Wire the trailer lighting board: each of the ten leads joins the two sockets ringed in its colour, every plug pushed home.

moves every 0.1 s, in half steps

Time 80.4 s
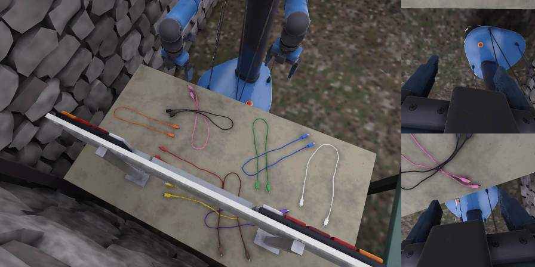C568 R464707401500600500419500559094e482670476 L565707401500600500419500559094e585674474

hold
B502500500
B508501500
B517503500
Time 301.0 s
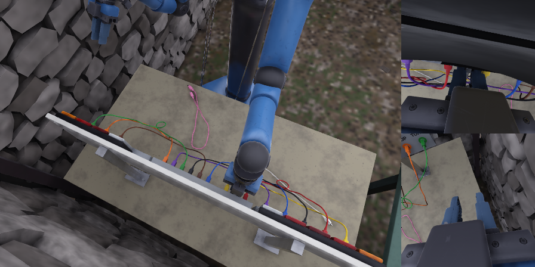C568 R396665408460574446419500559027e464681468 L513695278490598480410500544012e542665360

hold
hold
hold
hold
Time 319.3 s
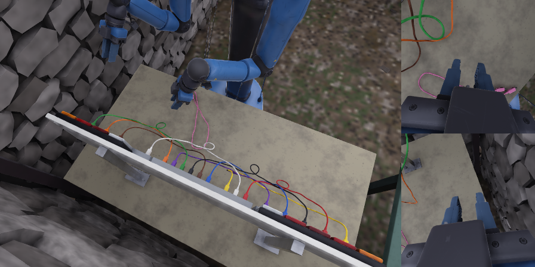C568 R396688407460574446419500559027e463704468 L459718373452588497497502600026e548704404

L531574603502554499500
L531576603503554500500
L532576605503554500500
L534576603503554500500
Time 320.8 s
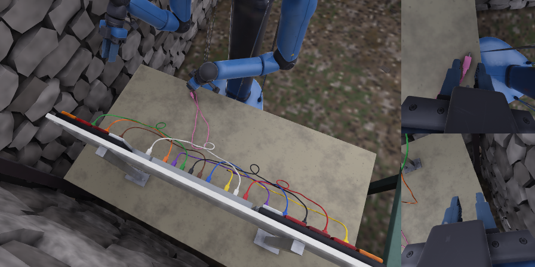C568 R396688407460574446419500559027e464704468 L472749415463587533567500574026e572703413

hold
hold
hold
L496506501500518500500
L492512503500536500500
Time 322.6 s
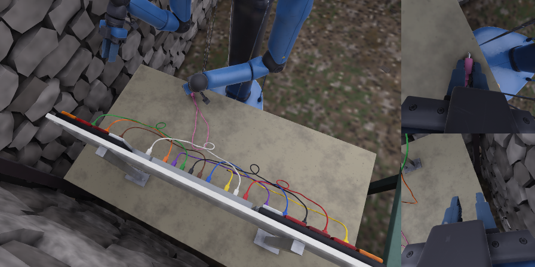C568 R396688407460574446419500559027e464704468 L470758415477587544588500547013e561704410

hold
hold
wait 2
L504486488500492500500
L506468471500482500500
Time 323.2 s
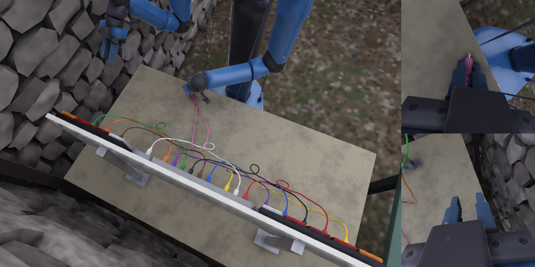C568 R396688407460574446419500559027e464704468 L470757414476587544587500549013e562704411

L513446449500468497500
L519430430499458496500
L523424415500450497500
L525424407499448498500
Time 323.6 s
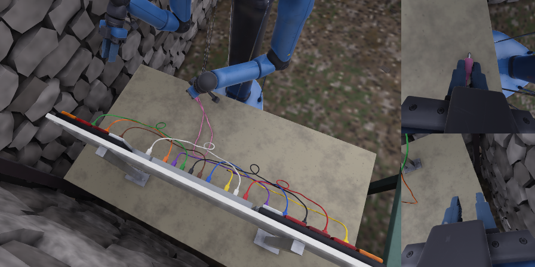C568 R396688407460574446419500559027e464704468 L474743400465587535569498572012e566704413

L527428400498446497500
L530434396498446497500
L531438395498446497500
L532440392498444497500
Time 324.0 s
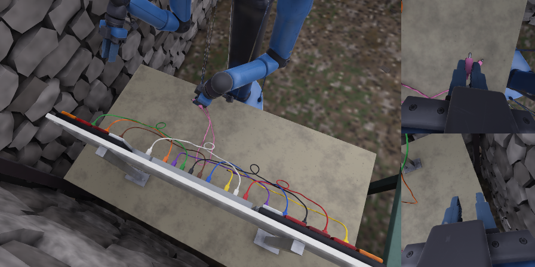C568 R396688407460574446419500559027e464704468 L481728378456588518535498594011e564704415

L532442389497444500500
L534442388497444500500
L537442389497444500500
L537444389497444500500
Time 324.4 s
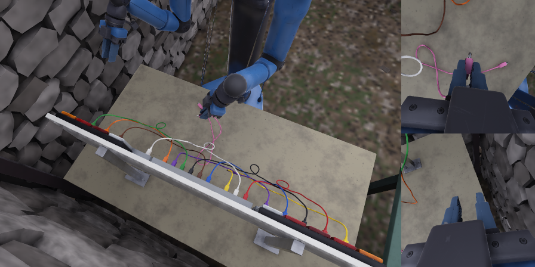C568 R396688407460574446419500559027e464704468 L488715354453588497493500600011e558704410

L535446387497444500500
L537446386496444501500
L537446386496444501500
L537448386497444502500
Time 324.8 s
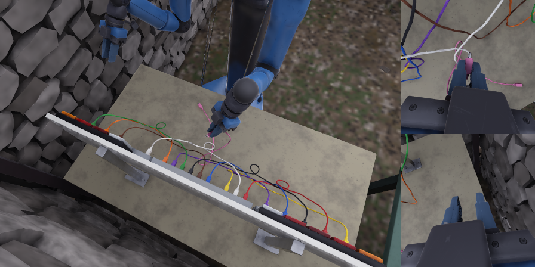C568 R396688407460574446419500559027e464704468 L496704329458588476453501588011e551703397

L535452383497442502500
L529458382498442501500
L519470381500444503500
L508484389500448503500
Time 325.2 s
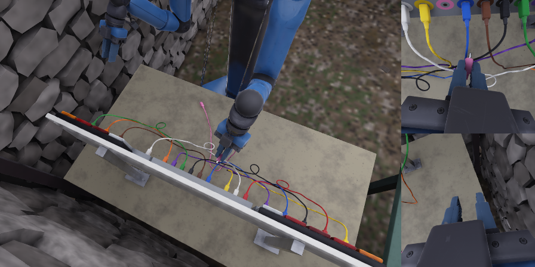C568 R396688407460574446419500559027e464704468 L503695304470587460421500561011e545699380

L497496416500462500500
L492504450500478500500
L493504476
hold
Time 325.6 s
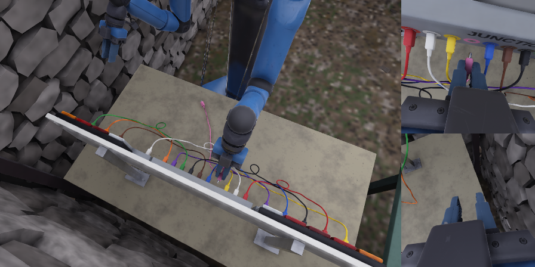C568 R396688407460574446419500559027e464704468 L502695291478587456410500545011e541695373

L500498500499498498500
hold
L498500501500500500500
hold
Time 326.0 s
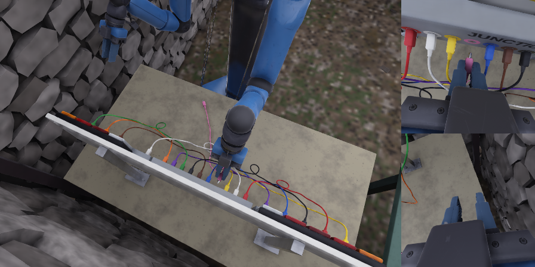C568 R396688407460574446419500559027e464704468 L502695291478587455410500544011e541695373

L500498500
L498498494502500499500
L495498486506500498500
L493500483506500498500
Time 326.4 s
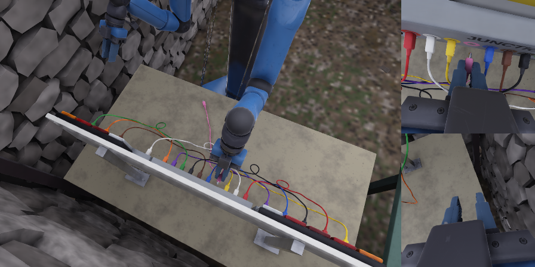C568 R396688407460574446419500559027e463704468 L501695290479588457410500544011e540694371

L492500486
L494500487
L494498487
L494498487
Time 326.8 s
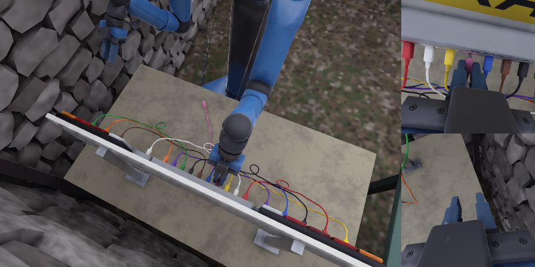C568 R396688407460574446419500559027e463704468 L500695287480589458410500544011e539692368

L491498484
L491502480
L489502478497500502500
L488502476494500502500
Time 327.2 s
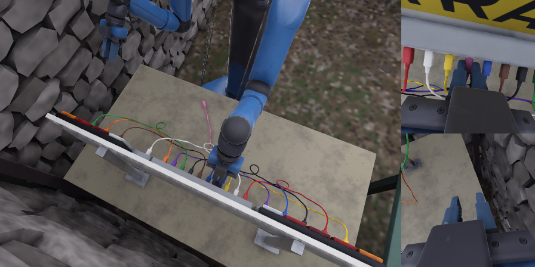C568 R396688408460574446419500559027e464704469 L499695285479589459410500544011e538691366

L487502475494500502500
L488502472
hold
hold
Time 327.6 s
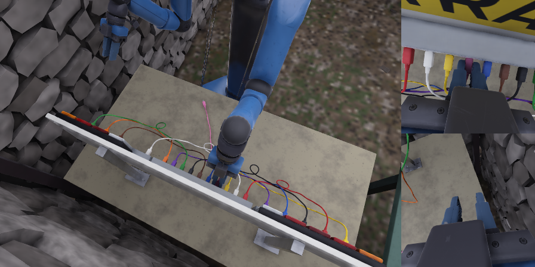C568 R396688408460574446419500559027e464704469 L499695285480589459410500544011e538691366

L492502481497500502500
L497500492498500501500
L499500498
L498500501
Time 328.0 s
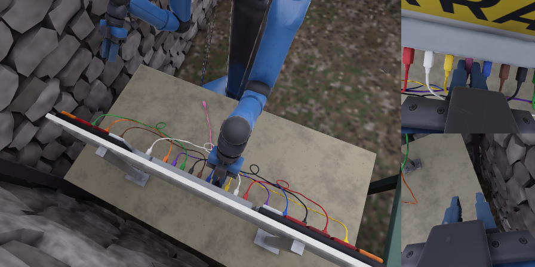C568 R396688407460574446419500559027e463704468 L499695285480589459410500544011e538691366

L497500500
L497500495498500501510
L495500493500502500508
hold
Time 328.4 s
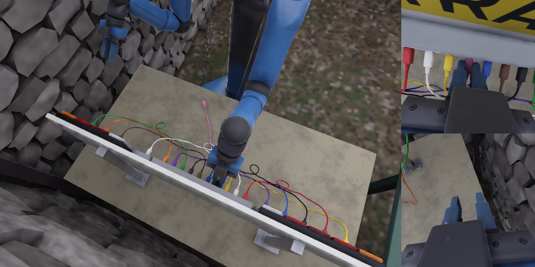C568 R396688407460574446419500559027e463704468 L499695285480589459410500544011e538691366

L497500495498500501500
hold
hold
hold
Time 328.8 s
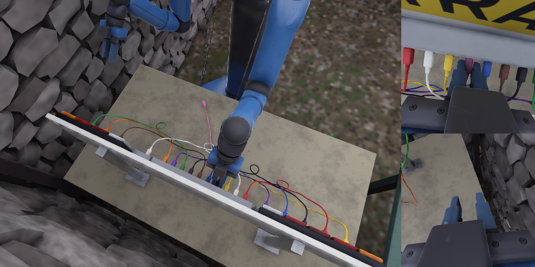C568 R396688407460574446419500559027e464704468 L499695285480589458410500544019e538691366

hold
L500496503
L504480509500502500500
L506466523497508500507
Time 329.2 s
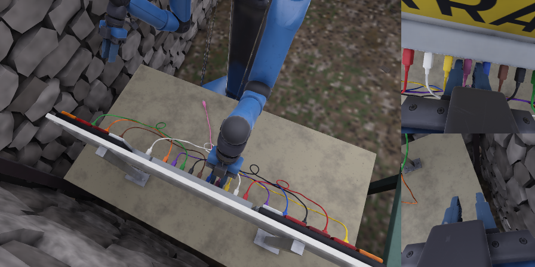C568 R396688407460574446419500559027e463704468 L499693285479589458410500544019e538691366

L503470557494530499500
L495486589492554496500
L487514610492566496500
L478538618495570493500
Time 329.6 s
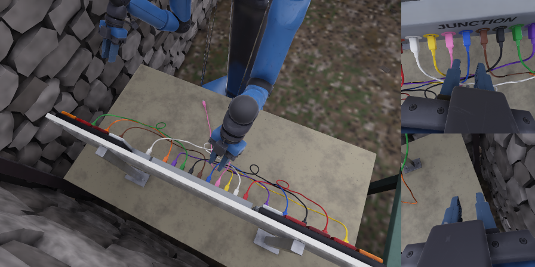C568 R396688407460574446419500559027e463704468 L498690302467587463431505572026e541696375

L474556616500572493500
L473566612501572492500
L474572606504572492500
L477574599504572492500
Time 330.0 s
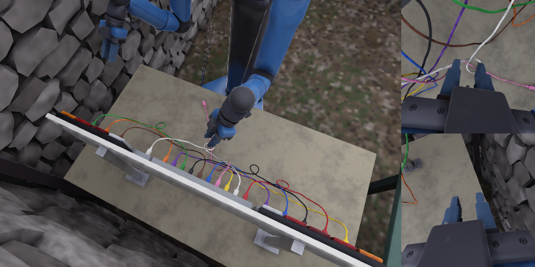C568 R396688407460574446419500559027e463704468 L492704326458589483478508597026e547702390

L479576595505572494500
L482574593507572495500
L485572594505572497500
L486572595504572499500
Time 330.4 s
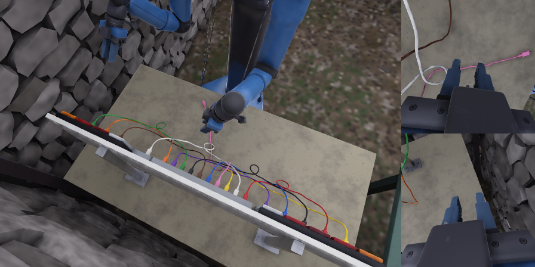C568 R396688407460574446419500559027e463704468 L488720347460591510532504594026e551704400

L490570597506570501500
L494568602506570501500
L498566604507572503500
L502564606508572501500
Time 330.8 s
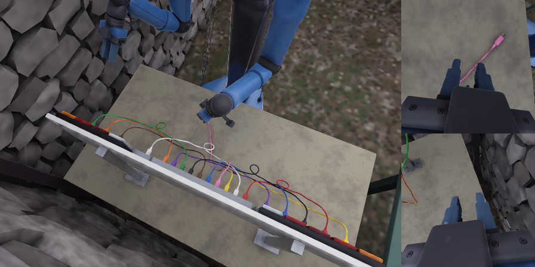C568 R396688407460574446419500559027e463704468 L486736369471590533577501564026e555704407

L505560601508568501500
L507556593510564503500
L507542569507548503500
L504524541504530502500
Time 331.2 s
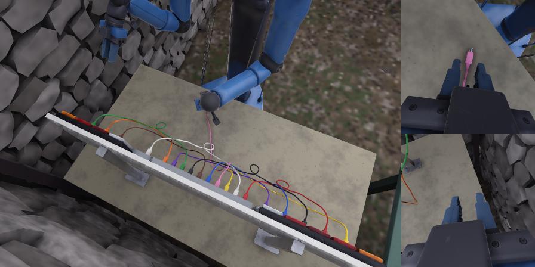C568 R396688407460574446419500559027e463704468 L487747388487587547597500526026e557704409

L503510518503516500500
hold
hold
L498508501500494500500
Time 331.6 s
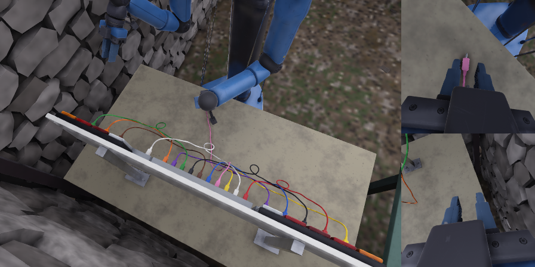C568 R396688407460574446419500559027e463704468 L488749391492587549599500516026e557704409

L498518501500492500500
L498528501500494500500
L497532500500494500500
L499530498
